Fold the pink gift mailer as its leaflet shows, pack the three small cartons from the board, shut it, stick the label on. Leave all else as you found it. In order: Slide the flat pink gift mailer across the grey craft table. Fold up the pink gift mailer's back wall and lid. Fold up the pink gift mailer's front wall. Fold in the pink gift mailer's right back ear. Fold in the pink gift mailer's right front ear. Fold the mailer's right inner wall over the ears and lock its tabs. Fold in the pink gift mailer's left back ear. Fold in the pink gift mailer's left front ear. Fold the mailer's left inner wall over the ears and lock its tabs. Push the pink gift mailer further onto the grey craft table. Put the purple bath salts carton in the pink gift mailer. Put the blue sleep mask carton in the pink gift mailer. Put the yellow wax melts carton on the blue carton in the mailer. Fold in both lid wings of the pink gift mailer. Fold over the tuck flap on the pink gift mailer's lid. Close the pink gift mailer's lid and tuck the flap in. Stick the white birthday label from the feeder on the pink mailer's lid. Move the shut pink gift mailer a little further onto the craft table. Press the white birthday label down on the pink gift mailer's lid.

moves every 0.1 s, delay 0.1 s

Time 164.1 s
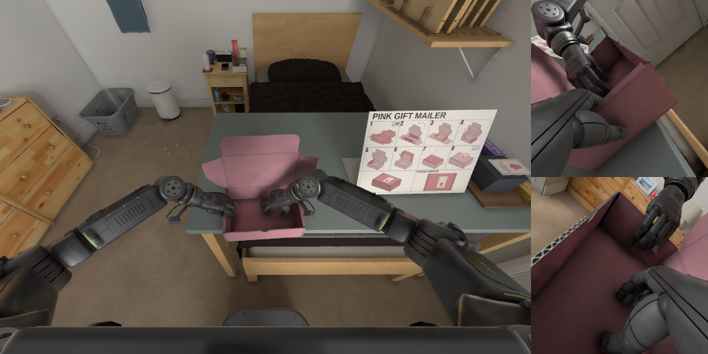C552 R508654333499600501400499509046t513515603i518572605m504575605r490574602l477575592e587599285 L463650328510599503401510492007t513450601i518432605m503431605r490431602l477411585e394596268 E500552

L496503499
hold
L496502499
L496501499
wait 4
L496501499
L496500499
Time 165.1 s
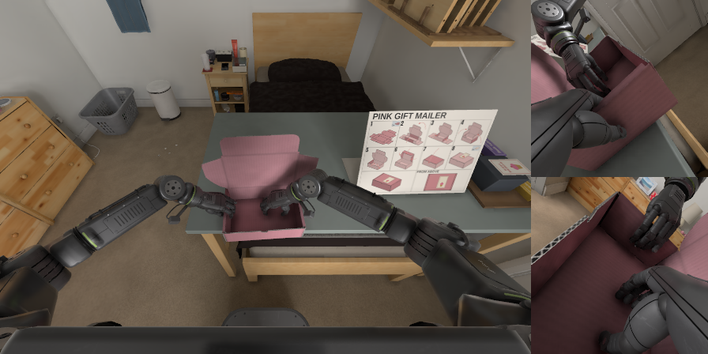C552 R508654333499600500400499509046t513515603i518572605m504575605r490574602l477575592e587599285 L463650327510600502401510492007t513450601i518432605m503431605r490431602l477411585e393595268 E500552

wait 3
L496499499
hold
hold
L496498499
hold
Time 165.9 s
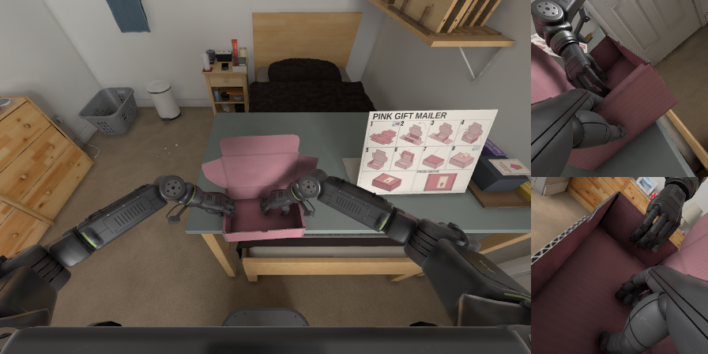C552 R508654333499600500400499509046t514515603i518572605m504575605r490574602l477575592e587599285 L463650327509600502401509492006t513450601i518432605m503431605r490431602l477411585e393595268 E500552

L496498499499499498500
hold
L497497500
hold
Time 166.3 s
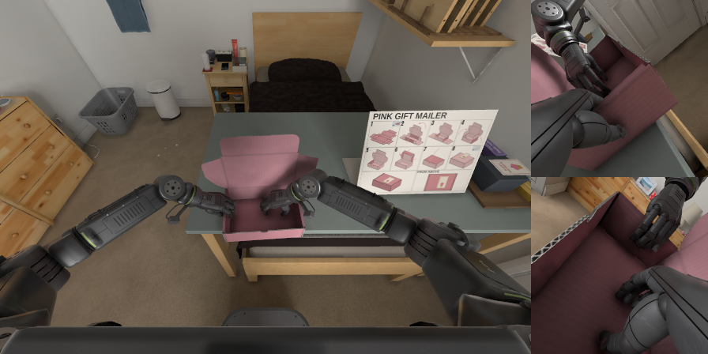C552 R508654333499600500400499509046t514515603i518572605m504575605r490574602l477575592e587599285 L463649327509600502401509492005t513450601i518432605m503431605r490431602l477411585e393595268 E500552

hold
hold
L499497499m501504499r500504500l500501501
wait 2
L499499500r500502500
L499502500
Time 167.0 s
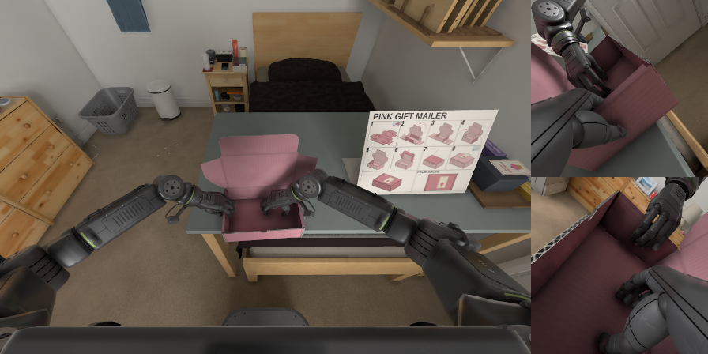C552 R508654333499600500400499509048t514513603i518572605m504575605r490574602l477575592e587599285 L463649327509600502401509491004t513450601i518434605m504433605r490433602l478412585e393595268 E500552

L500503500
L500505499
hold
hold
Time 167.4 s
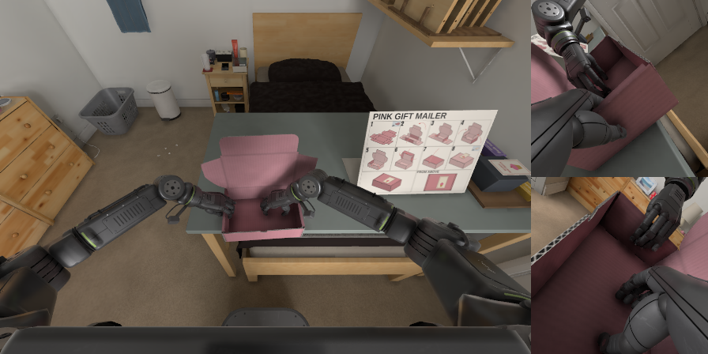C552 R509654333499600501400499509048t513513603i518572605m503575605r490574602l477575592e587599285 L463650327510600502401510492004t514450601i518434605m504433605r490432602l478412585e394595268 E500552

hold
hold
hold
hold
L501507499499499497500t503481488i499508499m500501500l499500500
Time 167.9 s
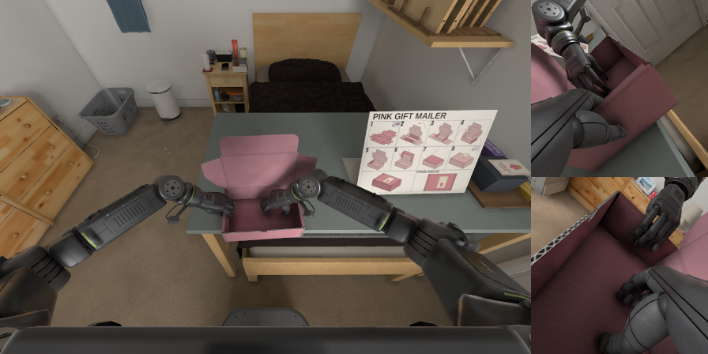C552 R508654333499600501400499509048t513513603i518572605m503575605r490574602l477575592e587599285 L463650328510599502401510492004t514450601i518434605m504433604r490433602l478412585e394595268 E500552

L503509500499499495500t502486492i499505500m500499500r500501500
L505512500499499494500t502489494i499502500m500498500
L506514500499500494500t502491496i500500501m499497501r500499500l500499500
L505517499t501492496m500498500l499502501
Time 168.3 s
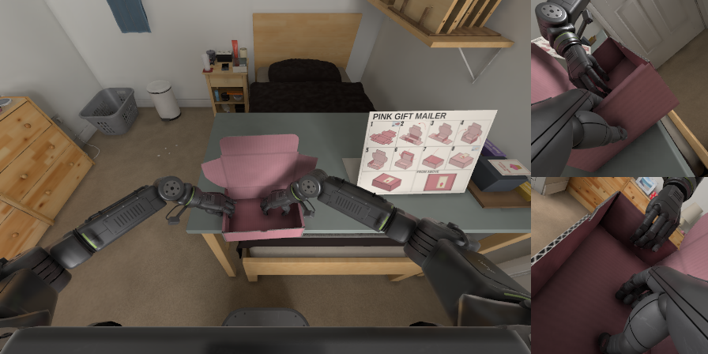C552 R509654333499600501400499509048t513513603i518572605m503575605r490574602l477575592e587599286 L463650328513599503401514491006t513452602i517434605m504432605r490433602l478411585e394596268 E500552

L505518499t501492496
L503517499t501491496i500501500r500501500
L502517499t501490496m500499500l499501501
Lt501489496i500500499
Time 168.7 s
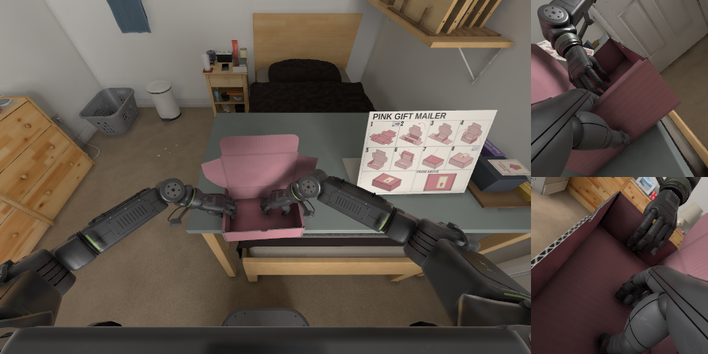C552 R509654333499600501400499509048t513513603i518572605m503574605r490574602l477575592e587599286 L465652328517599503402517492015t513458604i517432606m504431605r490432602l477411585e395598268 E500552

L501515498498500499500t501489496
L500514498t501489496r500499500
hold
hold
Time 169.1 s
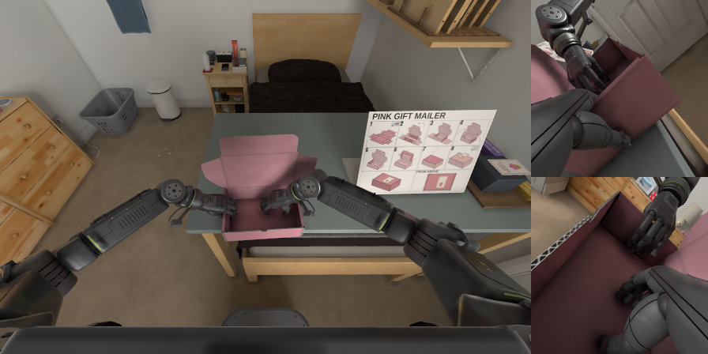C552 R508654333499600501400499509050t513511603i518572605m503575605r490574602l477575592e587599286 L465653328517598504402518492017t512460605i517432605m504430605r490433602l476409583e395598268 E500552

hold
L500509498t501494498l500502501
L500505498t500499500l501500500e499498501
L500501498t500501500i500499500m500499500r500499500l501500500
L499497498t500501500i500498500m500498500r500498500l500499500
L499497499t500501500i500497500m500497500r500497500
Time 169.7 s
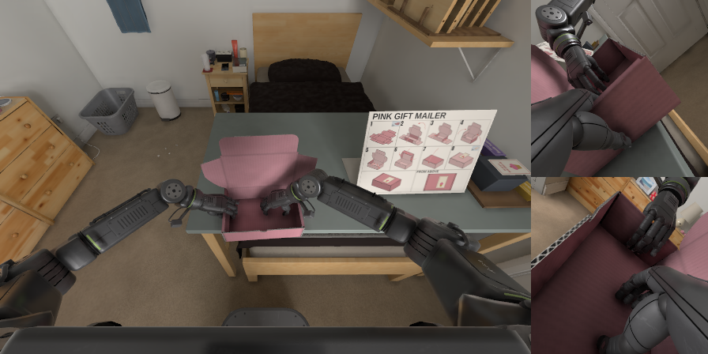C552 R508654333499600501400499509051t513510603i518572605m503575605r490574602l477575592e587599285 L465653328517598503402518492019t512462605i517432605m504430605r490432602l476408583e395597267 E500552

Lt500502500i500496500m500496500r500497500
Lt500512499i500492500m500491500r500492500l500501501
R503507498 L500497499t501520499i500487500m500487500r500488500l500502501
R503499498 L500479499t501527499i500488500m500486500r500486500l500503502
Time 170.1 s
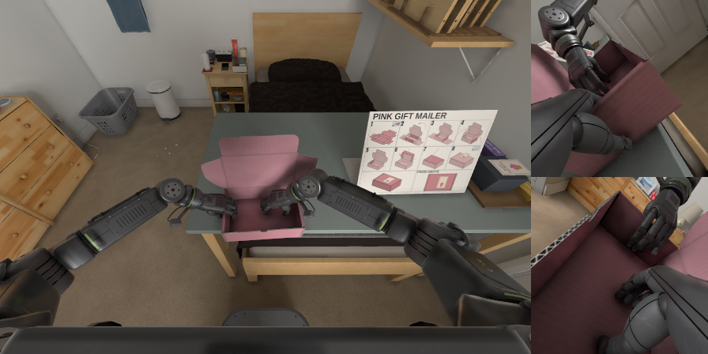C552 R509654333499600500400499509051t513510604i518572605m504575605r490574602l477575592e587599285 L465652327518598502402518492027t512465605i517427605m504425605r490428602l476409584e395597267 E500552

R503491498500501500500 L500458500500499500500t500523500i500494501m500492501r500491500l500503502
R503489499501507503500 L502446500501496499500i500498500m500498500r500497500l500501501
R503489500504514506500t500497500i500501500m500499500 L505448498501491498500i500502500m500502500r500502500
R504493500506520508500 L507461497502486497500i500504500m500504500r500504500
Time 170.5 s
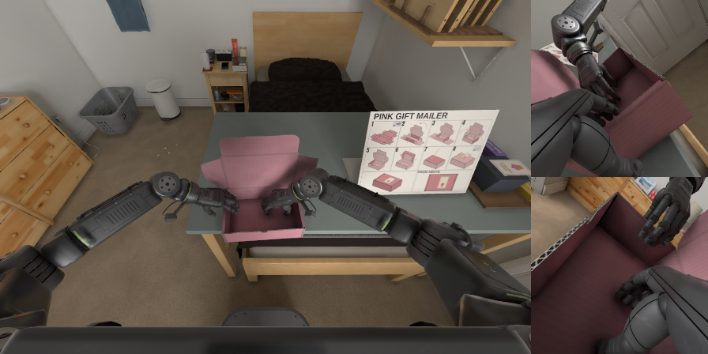C552 R509652332499600500401498511052t513507604i518572605m503573605r490574602l477575592e589599283 L465641327518598502402518490066t513492605i517415605m503412605r490415602l476412586e391593266 E500552

R504495501507522509500 L509475498503481496500i500500499m500504500r500505500
R504497501506523509500 L510487499504479495500i500501499m500505500r500505500
R504497502506523509500 L510492500504477495500i501498498m500505500r500505500
R504498501507523509500 L510496500505477495500i501502498m500504500r500504500
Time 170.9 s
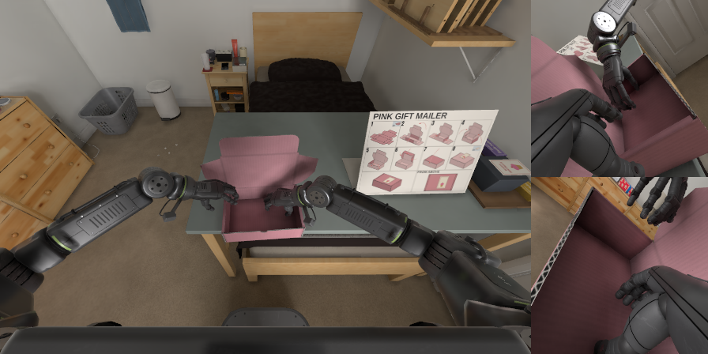C552 R510651333490599508407488533055t513505604i518573605m503573605r490574602l477575592e593601277 L467631327520598509406522473062t512494605i517421607m503417605r490420602l476412586e387589264 E500552

R504498501507523509500 L511497499505477494500m500504500r500504500
R503498501507523509500 L512499498505477494500i500505499m500504500r500503500
R503497501507523509500 L512499498505477494500m500505500
R503498501507523509500 L511499499505477495500m500505500
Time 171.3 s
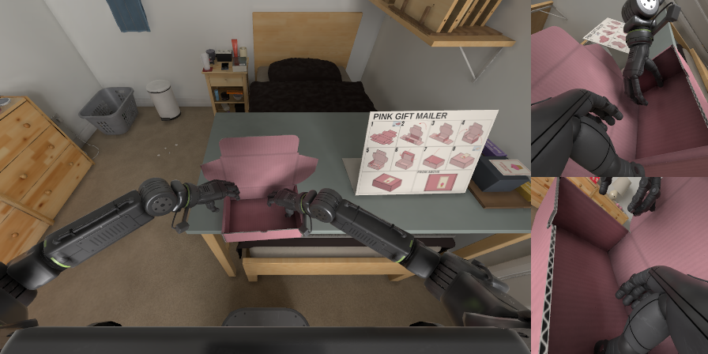C552 R511650334484597518420476555055t513505604i518573605m503573605r490574602l477575592e594607267 L470630328522596519418529451059t512495605i518424605m504422605r490425602l476412586e387592258 E500552

R503498501507523509500 L511499500505477495500
R503498501507523509500 L511500500504477495500
R503498501507523508500 L510501500504477495500
R503498501507523508500 L510502500505476495500
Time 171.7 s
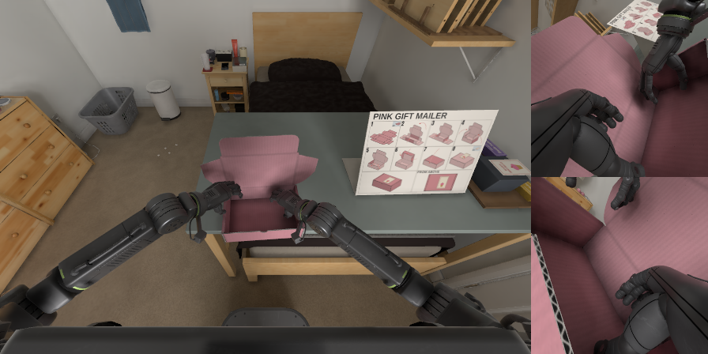C552 R511649335480593530440464571055t513505604i518573605m503573605r490574602l477575592e588615254 L474630328522593529435536433055t512495605i518427605m504427605r490426602l476412586e393603251 E500552

R503499501507522508500 L510504501505476495500l500501501
R503500500505516505500 L510507501505476495500l500502501
L510512503504477496500l500503502
R501500500501504501500 L508526506503481497500l500503502
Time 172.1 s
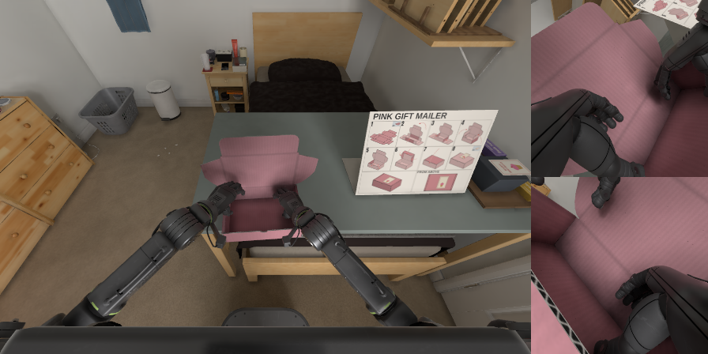C552 R512648336480589541461454580055t513505604i518573605m503573605r490574602l477575592e577623241 L477631329519590539457543421055t512495605i518427605m504427605r490426602l476413586e407615241 E500552

L506539510502486498500l500503502
R500500500 L504546512l500504502e529511488
R500500501 L502543512501496500500l500504502e518507497
R499500510 L500530518l501504502
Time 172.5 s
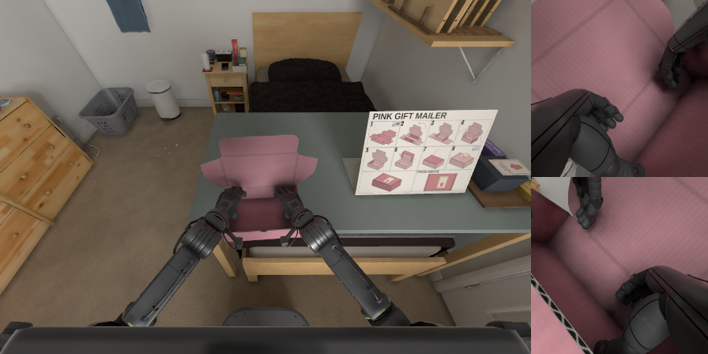C552 R512648337481588543465453581055t513505604i518573605m503573605r490574602l477575592e574624239 L479641332514588544473547416055t512495605i518427605m504427605r490426602l476417589e422622234 E500552

R499500520500501500500 L499515525501500500500l501504502
R499499529 L499505532500501500500l500504501
R500499532500502500500 L499501535500502500500l500503501
R500499533500502500500 L500500536500502500500l500502501
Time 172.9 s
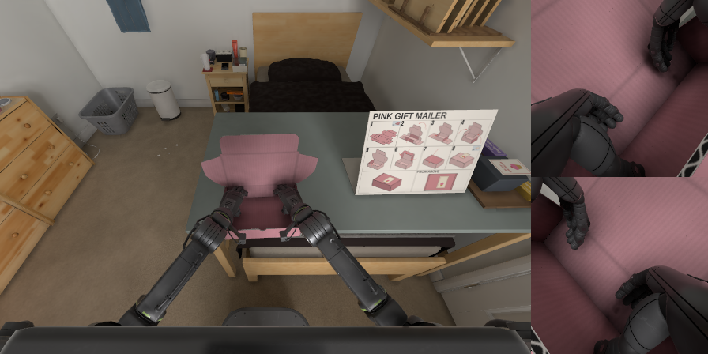C552 R512648342481588543465453581055t513505604i518573605m503573605r490574602l477575592e573624244 L479648340514588545474547416055t513495605i518427605m504427605r490426602l477423591e424623239 E500552

R501499532500502500500 L500499535500502500500
R501499531500502500500 L500499534500502500500
R501499531500502500500 L500498533500502500500
R500499529501502500500 L500498531500502500500
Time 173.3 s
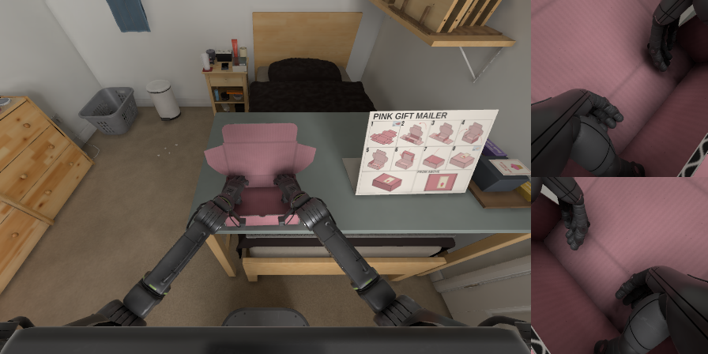C552 R512648353482589543467454582055t513505604i518573605m503573605r490574602l477575592e570623253 L479649351515588544472547416055t513494605i518427605m504427605r490426602l477425592e424622250 E500552

R500498524501502500500 L500498526500502500500
R501495509 L501495511
R501492495 L501492496
R501492489 L501492490
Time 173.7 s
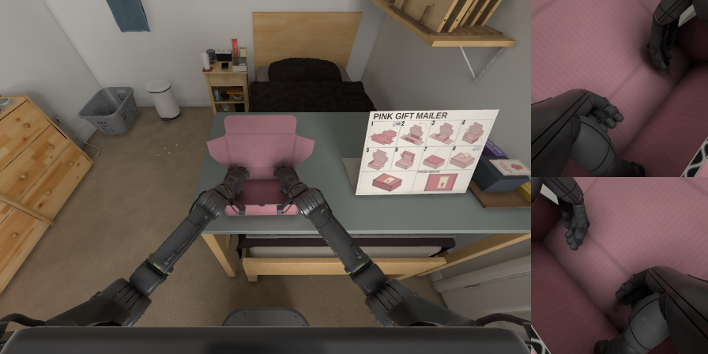C552 R513648361483588544469453583055t513505604i518573605m503573605r490574602l477575592e568622259 L479648360516588544470547417055t513494605i518427605m504427605r490426602l477425592e424620258 E500552

L500495491
hold
L500500499
hold
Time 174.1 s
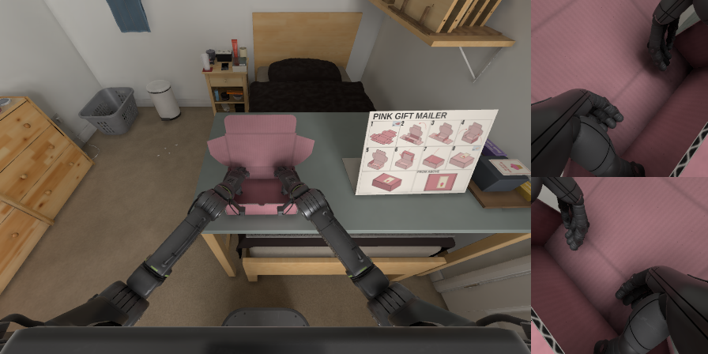C552 R513646359483588544469453583055t513505604i518573605m503573605r490574602l477575592e568622258 L480646358516588544470547417055t513494605i518427605m504427605r490426602l477425592e424620257 E500552

hold
hold
hold
L500498498
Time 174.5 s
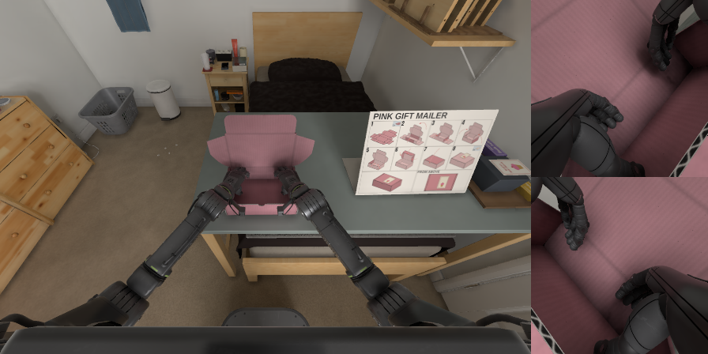C552 R513646358483588544469453583055t513505604i518573605m503573605r490574602l477575592e568622257 L480646358516588544470547417055t513494605i518427605m504427605r490426602l477425592e424620257 E500552

hold
R500499498
hold
hold
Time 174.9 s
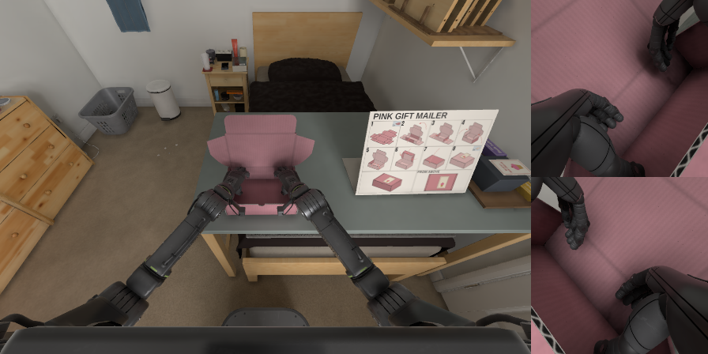C552 R513646358483588544469453583055t513505604i518573605m503573605r490574602l477575592e568622257 L480646358516588544470547417055t513494605i518427605m504427605r490426602l477425592e423620257 E500552

hold
hold
E492499
E471495
E440489
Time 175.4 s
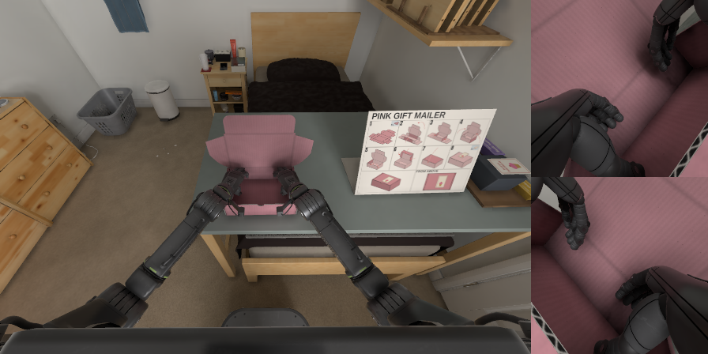C552 R511646358482588544468453582055t513505604i518573605m503573605r490574602l477575592e568622258 L478646357515588544471547416055t513494605i518427605m504427605r490426602l477425592e423620255 E499552

E406482
E379476
E361473
E357472
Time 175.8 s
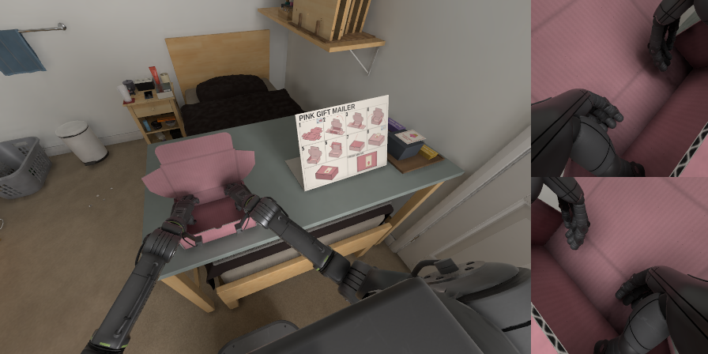C548 R461647351467588533438453563055t513505604i518573605m503573605r490574602l477575592e552624281 L431647338496588547506547412055t513494605i518427605m504427605r490426602l477425592e420621223 E476547

E366474
E388478
E420485
hold
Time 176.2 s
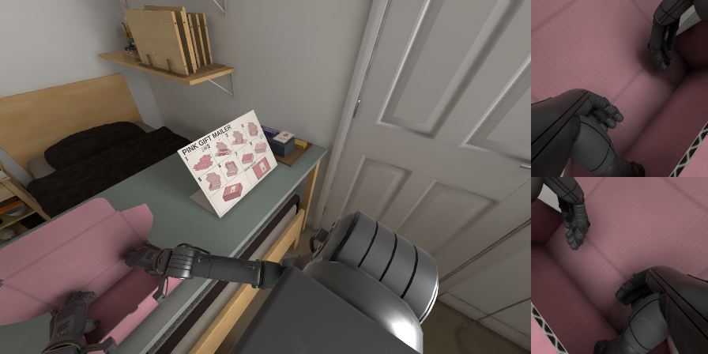C541 R403650311454588511414453521055t513505604i518573605m503573605r490574602l477575592e518626300 L385650284472588538552547428055t513494605i518427605m504427605r490426602l477425592e436624180 E444541

hold
hold
hold
hold
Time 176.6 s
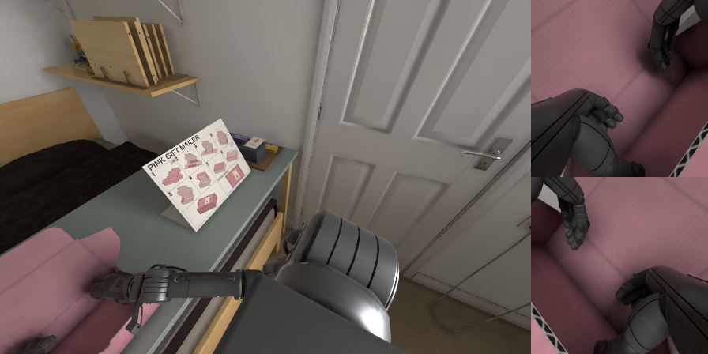C540 R395650300453588506413453512055t513505604i518573605m503573605r490574602l477575592e510626301 L380650271469588535559547434055t513494605i518427605m504427605r490426602l477425592e442624174 E438540

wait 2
R504478498t500497500i500504500m500503500r500503500l500503499e499497508 L504480498
R507457498t500495500i500506500m500506500r500505500l500505498 L508461497
R513445501m500505500 L514447493
R520447508498499502500 L521447489
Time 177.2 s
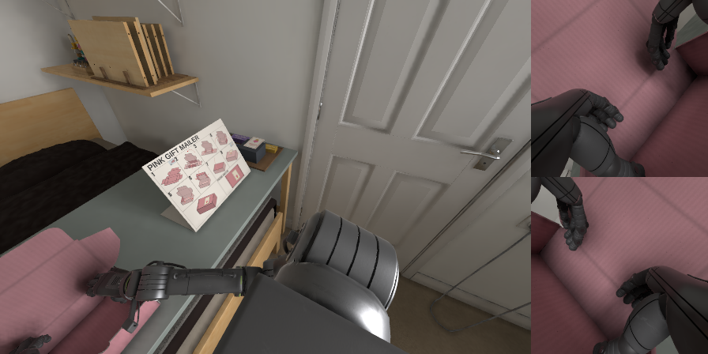C540 R396642300453588506413453512062t513502604i518577605m503577605r490577602l477578591e511626303 L381643270469588535559547434055t513494605i518427605m504427605r490426602l477425592e441624173 E438540

R529460523497498504500 L530457480e504497478
R537473537495497505500 L536469471500499500500e513498470
R542481547493498504500 L534479460500497500500
R543483551492499503500 L528484451500495500500
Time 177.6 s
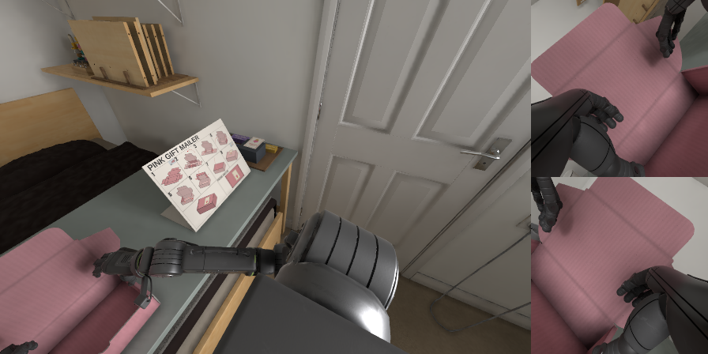C540 R405630308450587501414450512065t513501604i518579605m503578605r490579602l477579590e517622312 L390629263468588534560547435055t513494605i518427605m504427605r490426602l477425592e442622166 E438540

R541482552492502501500 L520487445500494500500
R539480553492504500500 L514489444500494500500
R537478554492506498500 L509492459
R535476554491507496500
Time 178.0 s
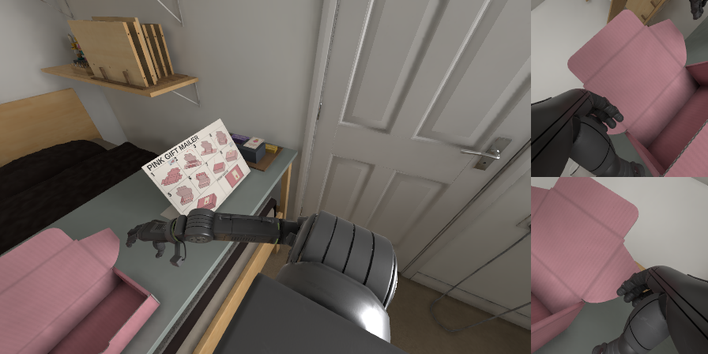C540 R418624325449586494415450518065t513501604i518579605m503578605r490579602l477579590e532612326 L396625246466588533564547439055t513494605i518427605m504427605r490426602l477425592e450620151 E438540

R533474554491509495500
R532472554491511494500
R530469554490513493500
R529467553490515493500
